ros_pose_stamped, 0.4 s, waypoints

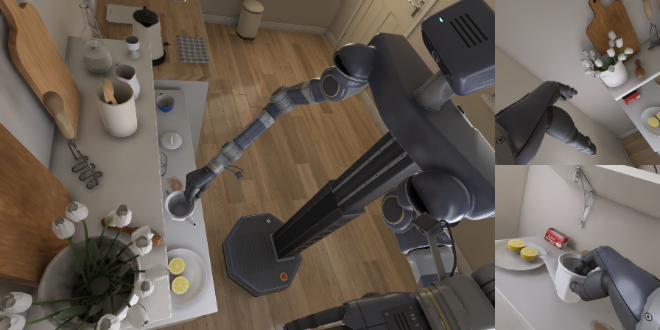R 509 -87 969, 30 41 -86, 85 28 44, 3, tips 15 37 124, 23 60 125, 5 51 126, -10 43 55, -22 41 51. L 416 368 1506, 26 0 -97, -97 0 -26, 96, tips 15 12 123, 21 -106 124, 4 -106 125, -13 -107 122, -28 -104 102. Camera 637 333 1930, -32 -47 -82, -94 22 25
right_pose: {position: {x: 0.5095, y: -0.0869, z: 0.9686}, orientation: {x: 0.538, y: 0.800, z: 0.266, w: 0.012}}
right_gripper: {position: 0.0033}
right_thumb: {thumb_x: 0.0146, thumb_y: 0.0373, thumb_z: 0.1240}
right_index: {index_x: 0.0231, index_y: 0.0597, index_z: 0.1253}
right_middle: {middle_x: 0.0054, middle_y: 0.0515, middle_z: 0.1256}
right_ring: {ring_x: -0.0103, ring_y: 0.0427, ring_z: 0.0555}
right_little: {little_x: -0.0221, little_y: 0.0414, little_z: 0.0506}
left_pose: {position: {x: 0.4159, y: 0.3680, z: 1.5057}, orientation: {x: -0.700, y: 0.702, z: -0.092, w: 0.093}}
left_gripper: {position: 0.0960}
left_thumb: {thumb_x: 0.0150, thumb_y: 0.0120, thumb_z: 0.1231}
left_index: {index_x: 0.0211, index_y: -0.1056, index_z: 0.1242}
left_middle: {middle_x: 0.0040, middle_y: -0.1062, middle_z: 0.1253}
left_ring: {ring_x: -0.0126, ring_y: -0.1069, ring_z: 0.1215}
left_little: {little_x: -0.0282, little_y: -0.1044, little_z: 0.1022}

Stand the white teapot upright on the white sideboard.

right_pose: {position: {x: 0.5128, y: -0.0870, z: 0.9323}, orientation: {x: 0.541, y: 0.796, z: 0.272, w: 0.010}}
right_gripper: {position: 0.0000}
right_thumb: {thumb_x: 0.0163, thumb_y: 0.0509, thumb_z: 0.1192}
right_index: {index_x: 0.0222, index_y: 0.0520, index_z: 0.1227}
right_middle: {middle_x: 0.0052, middle_y: 0.0437, middle_z: 0.1214}
right_ring: {ring_x: -0.0106, ring_y: 0.0422, ring_z: 0.0558}
right_little: {little_x: -0.0217, little_y: 0.0414, little_z: 0.0505}
left_pose: {position: {x: 0.4155, y: 0.3678, z: 1.5058}, orientation: {x: -0.700, y: 0.702, z: -0.092, w: 0.093}}
